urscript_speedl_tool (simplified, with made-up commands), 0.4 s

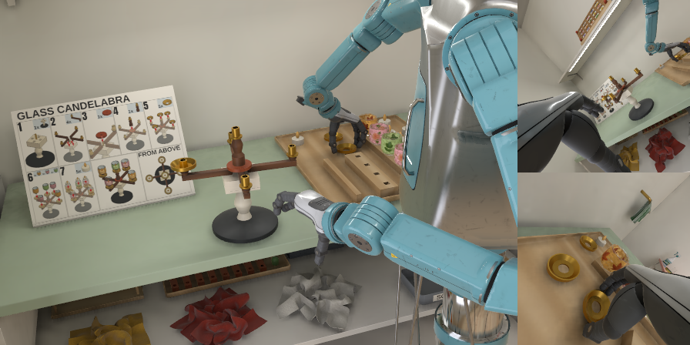R 200 741 1659, 0 100 0, 90 0 43, 64, tips 15 7 124, 24 87 126, 6 87 126. L 30 590 949, -31 84 44, 49 54 -68, 96, tips 15 12 123, 21 -106 124, 4 -106 125. Base. Camera 763, -3 44 90, 100 8 0

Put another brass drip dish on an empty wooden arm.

right: speedl(in_tool([0.001, 0.000, 0.002, 0.00, 0.00, 0.00]), a=5)
right: rq_move(121)
right: set_thumb([0.000, 0.011, 0.000])
right: set_index([0.000, -0.015, 0.000])
right: set_middle([0.000, -0.014, 0.000])
left: speedl(in_tool([0.000, 0.000, 0.000, 0.00, 0.00, 0.00]), a=5)
left: rq_move(0)
left: set_thumb([0.000, 0.000, 0.000])
left: set_index([0.000, 0.000, 0.000])
left: set_middle([0.000, 0.000, 0.000])
set_base([0.000, 0.000, 0.000])
